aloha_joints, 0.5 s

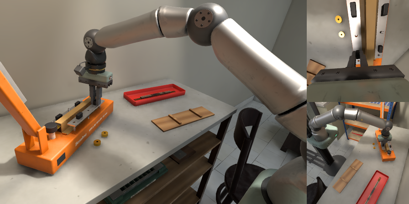R joints -1 57 23 59 -20 68 -99, 700 145 109, 0 0 -100, 85 52 0, 11. Torso joints 546. Base. Camera 107 484 465, 59 -67 -45, -70 -71 13
[-0.024, 0.988, 0.401, 1.037, -0.355, 1.180, -1.727, 0.10, 0.546, 0.000, 0.000, 0.000]

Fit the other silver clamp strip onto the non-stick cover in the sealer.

[-0.024, 0.997, 0.399, 1.048, -0.357, 1.161, -1.724, 0.00, 0.546, 0.000, 0.000, 0.000]
